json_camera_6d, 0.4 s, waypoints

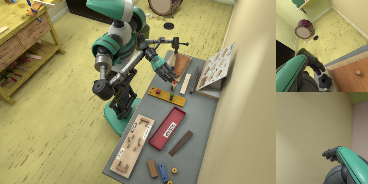R 182 -88 1014, 67 72 18, -1 25 -97, 96, tips 15 -12 123, 21 106 124, 4 106 125, -13 107 122, -28 104 102. L 373 -400 1888, 1 60 80, -26 78 -58, 44, tips 14 -17 125, 23 -77 125, 6 -76 125, -10 -40 66, -21 -39 59. Base. Camera 1375, 0 -59 -81
{"right": {"position": [0.182, -0.088, 1.014], "rotation": [0.740, -0.649, -0.177, -0.008, 0.254, -0.967], "gripper": 0.096, "thumb": [0.015, -0.012, 0.123], "index": [0.021, 0.106, 0.124], "middle": [0.004, 0.106, 0.125], "ring": [-0.013, 0.107, 0.122], "little": [-0.028, 0.104, 0.102]}, "left": {"position": [0.373, -0.400, 1.888], "rotation": [0.967, 0.199, -0.161, -0.256, 0.775, -0.578], "gripper": 0.044, "thumb": [0.014, -0.017, 0.125], "index": [0.023, -0.077, 0.125], "middle": [0.006, -0.076, 0.125], "ring": [-0.010, -0.040, 0.066], "little": [-0.021, -0.039, 0.059]}, "base": [0.000, 0.000, 0.000]}

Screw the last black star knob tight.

{"right": {"position": [0.182, -0.088, 1.014], "rotation": [0.739, -0.649, -0.177, -0.008, 0.255, -0.967], "gripper": 0.096, "thumb": [0.015, -0.012, 0.123], "index": [0.021, 0.106, 0.124], "middle": [0.004, 0.106, 0.125], "ring": [-0.013, 0.107, 0.122], "little": [-0.028, 0.104, 0.102]}, "left": {"position": [0.373, -0.398, 1.886], "rotation": [0.987, -0.127, 0.100, 0.162, 0.794, -0.586], "gripper": 0.044, "thumb": [0.015, -0.017, 0.125], "index": [0.023, -0.077, 0.125], "middle": [0.006, -0.076, 0.125], "ring": [-0.010, -0.040, 0.066], "little": [-0.020, -0.038, 0.059]}, "base": [0.000, 0.000, 0.000]}
